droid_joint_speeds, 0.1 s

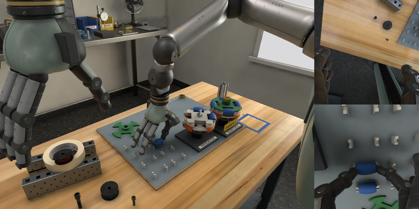R joints 107 18 -120 102 -61 11 96, 508 -69 46, 1 4 -100, 24 97 4, 33, tips 0 -26 144, 23 87 141, 0 25 147, -23 88 140. L joints -14 143 35 117 -69 49 -120, 430 280 338, 0 0 -100, 0 -100 0, 126, tips 0 76 145, 23 -74 147, 0 -74 147, -23 -74 147. Torso joints 675. Base. Camera 168 413 513, 51 -71 -49, -81 -58 0

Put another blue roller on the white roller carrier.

[0.14, 0.06, 0.08, 0.08, -0.09, 0.11, -0.02, 0.86, 0.000, 0.000, 0.000, 0.000, -0.022, 0.011, 0.000, 0.000, 0.000, 0.000, -0.034, 0.021, 0.01, -0.01, 0.00, 0.01, 0.00, 0.00, 0.00, 0.00, 0.000, 0.000, 0.000, 0.000, 0.000, 0.000, 0.000, 0.000, 0.000, 0.000, 0.000, 0.000, 0.000, 0.000, 0.000, 0.00]
